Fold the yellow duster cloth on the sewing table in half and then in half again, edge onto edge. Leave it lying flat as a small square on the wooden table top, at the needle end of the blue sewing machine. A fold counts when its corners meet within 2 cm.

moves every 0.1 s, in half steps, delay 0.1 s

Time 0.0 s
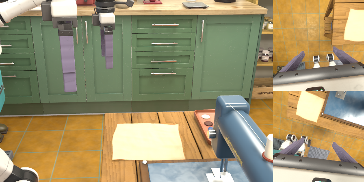C523 R462567424500600500519500402128e398515388 L474592532500600500519500402128e420536583

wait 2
R498502496502504500500
R493504487504508502500
R490506479506512503500
R486510475508518503500
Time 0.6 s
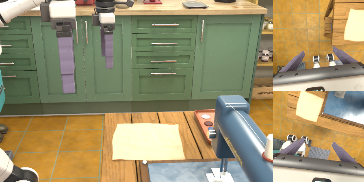C523 R462567423499600501516501401128e397516387 L474592532500600500519500402128e420536583

R480514470510522505500e476520474
R477518466513526507500e472526472
R473524468515530509500e473536468
R468532471519532514500e475546464
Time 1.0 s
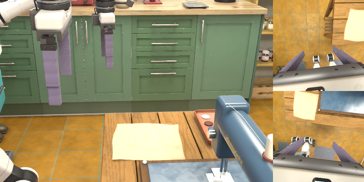C523 R458570416497599510500510400128e393521381 L474592532500600500519500402128e420536584

R468538475521532516500e477554462
R467544483523530518500e481564462
R466550495524528522500
R467552509524526526500
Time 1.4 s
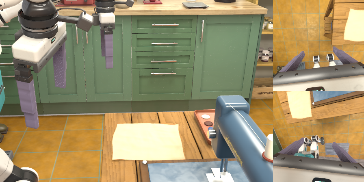C523 R451578411491596527475524406128e388533373 L474592532500600500519500402128e420536584

R468554523524522528500e504580476
R469554537523518532500e514586481
R474552550521514534500e527590488
R479546558517510534500e539584495
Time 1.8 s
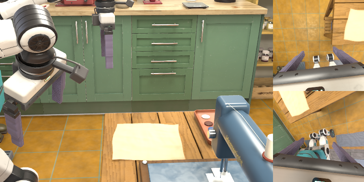C523 R444590416478585547453533418128e388550367 L474592532500600500519500402128e420536584

R487540563511506533500e548582506
R497536564503506530500e559570515 Le500500500
R511534563494508528500e562556521
R525532558484512523500e572540530
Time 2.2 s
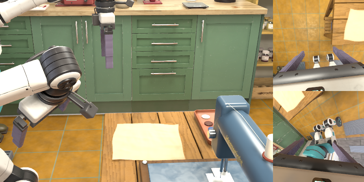C523 R441599429461573556440527424128e398568368 L474592532500600500519500402128e420536583

R540532552474520518500e569528534
R552528545469526513500e565516536
R561524539463530507500e563502538
R569518536462532503500e561490539
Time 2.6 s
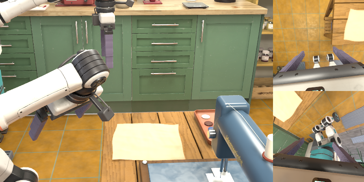C523 R449606441457576548428504430128e413574376 L474592532500600500519500402128e420536583

R572512532460534497500e557476539
R570506526460536493500e551470538
R568498522463536491500e545468538
R565492518467534487500e541464538
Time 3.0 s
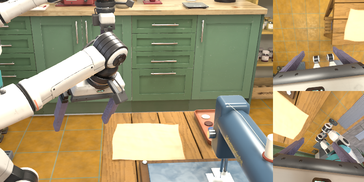C523 R466609448469590531412485456128e429568387 L474592532500600500519500402128e420536583

R561486513469532485500e533462535 Le500500500
R557482511471532483500e527460532
R554480507473528482500e522460530
R548478504477524482500e516462525
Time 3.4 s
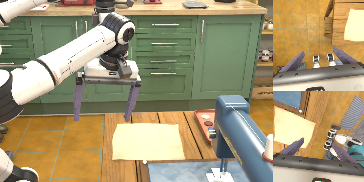C523 R478606451483597516403486479128e435562393 L474592532500600500519500402128e420536583

R540478501483522485500e512470521
R532478501487518487500e509474517
R524484500489514489500
R516488499493510491500
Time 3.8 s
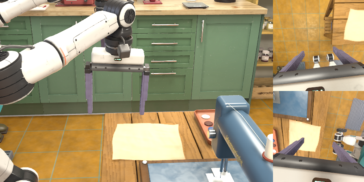C523 R487601451497600503400497498128e438554399 L474592532500600500519500402128e420536583

R510492499496506496500
R504498500498502498500
hold
hold
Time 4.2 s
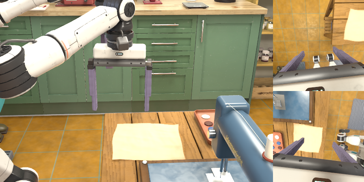C523 R489599451500600500400500502128e439553400 L474592532500600500519500402128e420536583

hold
R504506502500500500493 L504504496498490502488
R509512507500500500486 L509510493496480504476
R519520514 L513518487492466505500
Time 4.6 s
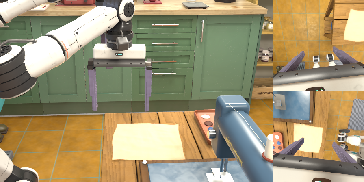C523 R489600451500600500400500502128e439554400 L474592532500600499522499403128e420536583

R525526518500500500490 L517522483487456507463
R528530520 L520524482487450509500
R529530519500500500493 L520526482487448509489
R529532519 L520526482487448507500e506514499
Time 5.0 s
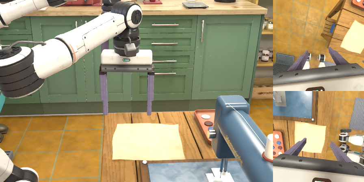C523 R494605455500600500400500502108e442555404 L477597529495599491551494414091e422541581

R528530520500500500493 L520526482487448507487
R528530520 L522524482487448509500
R530530521500500498496 L522524482485446509488
R529530519 L522526482485446507500
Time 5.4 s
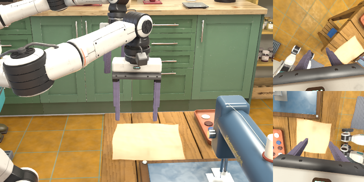C523 R501613460499600500400499502090e446558412 L482603524495597478584492446057e424546581

R527530518 L520526482487448507489
R523532514 L520526480487448509500e501512508
R517532511 L522526480487448509491
R509532507 L522526480487448507500
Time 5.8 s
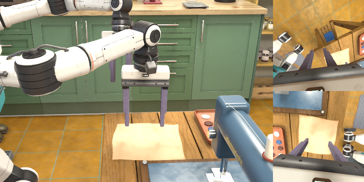C523 R506619463500600500400500502090e448560417 L486608520499595469597494479044e424549583

R508530505 L520526482487452507500
R506522503 L517520485490462505500
R504516502 L511514491494474503500
L506506495496486502500
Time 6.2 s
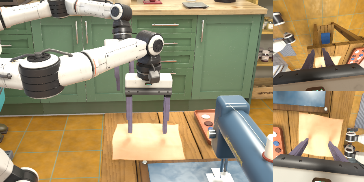C523 R508625464500600500400500502090e449563418 L491614516506592461599499514035e424552585

R502502500 L502502498
hold
R500500500
hold
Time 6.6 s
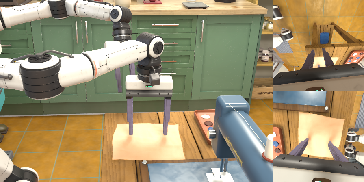C523 R508626464500600500400500502090e449563419 L491614516508591460598500520035e424552585

R500504500
R500508500
R500512500
R500512500
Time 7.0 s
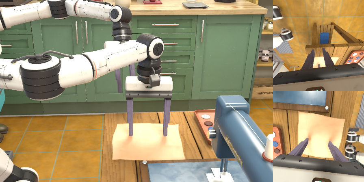C523 R508627464500600500400500502090e449564419 L491614516508591460598500520035e424552585

R500510500
R500510500
R500510500
R500512500
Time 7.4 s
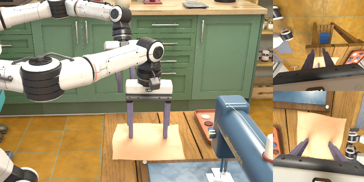C523 R508629464500600500400500502090e449565419 L491614516508591460598500520035e424552585

R500510500
R500510500
R500516502
R500500500
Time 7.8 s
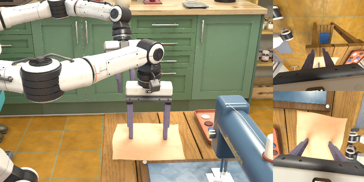C523 R508630464500600500400500502090e449565419 L491614516508591460598500520035e424552585

hold
hold
hold
hold
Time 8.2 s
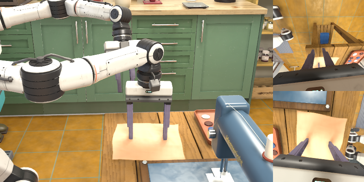C523 R508630464500600500400500502090e449565419 L491614516508591460598500520035e424552585

hold
R500502502
R496502506500498500500
R491504511500494500500
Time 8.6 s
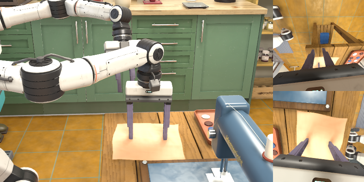C523 R508630465500600500400500501090e449565419 L491614516508591460598500520035e424552585

R486504521500492500500
R481504529500490500500
R477504532500488500500
R477504534500488500500
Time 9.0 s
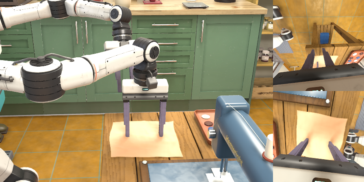C523 R505630469500600500400500495090e449565419 L491614516508591460598500520035e424552585

R477504536502488500500
R475504536502488500500
R475504534500488500500
R479504530500488500500
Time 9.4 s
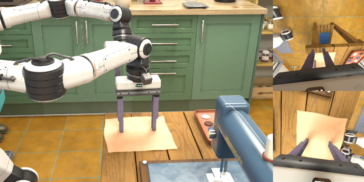C523 R500630476500600500401500486090e449565421 L491614516508591460598500520035e424552585

R484504523500490500500
R489504517
hold
hold
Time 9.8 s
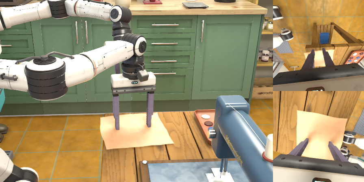C523 R497630481500600500402500481090e450566422 L491614516508591460598500520035e424552585

hold
R500496496502498500497 L500502496
R501486492502498500490 L503504492
R506474478502500500490 L504508478
R509472465504500500463 L505512466
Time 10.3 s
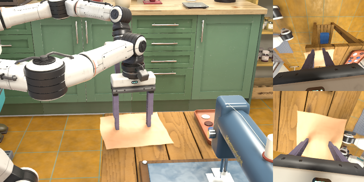C523 R497629480500600501402500480087e450565422 L491615515508591460598500520035e424553585

R512480449508500501500 L508518455502500500500
R513490441510500503460 L511522447
R513496437512502503467 L511522445502500500500
R515496441510502503500 L510522449
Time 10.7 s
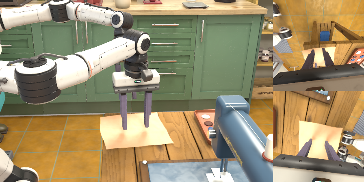C523 R499625470499600506402500480046e447564414 L493618506508592461598500519035e427555576

R512496453508500503500 L510518459
R507498468506500501500 L506512472
R503500484 L503504486
R500498496500500500500
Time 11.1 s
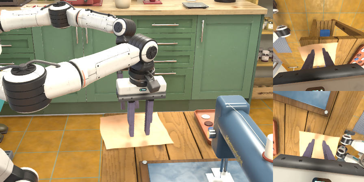C523 R502624460498599512402500481035e444565406 L495622497507592461598500519035e429558567

L500500500
R500500500
L500502500
R502506498 L502506500502502500500
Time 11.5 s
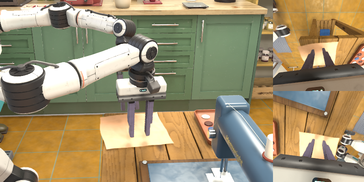C523 R502624459498599512402500481035e443565406 L495622496508592461598500519035e429558566

R502512498 L502514498
R502518498500502500500 L502522498
R502522496 L504524500
R502522496498502500500 L502522500
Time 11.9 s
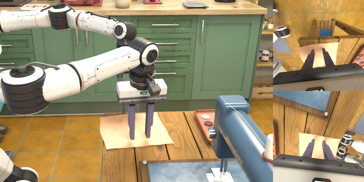C523 R502627459498599512402500481035e443566406 L495626496507592462598500518035e429560564

R500518498 L500518498500502500500
R500512500 L500512500e500500496
R500508500 L500508500
hold
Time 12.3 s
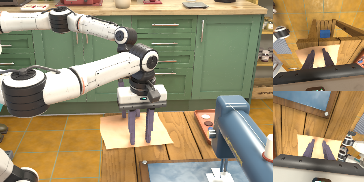C523 R502630458498599512402500482035e443567406 L495629496507592462598500518035e429561564

hold
R502504500500500500495 L500506500500500500495
R504506500 L502506500
R504506500500500500490 L504506500502500500490
R504506500 L506506501
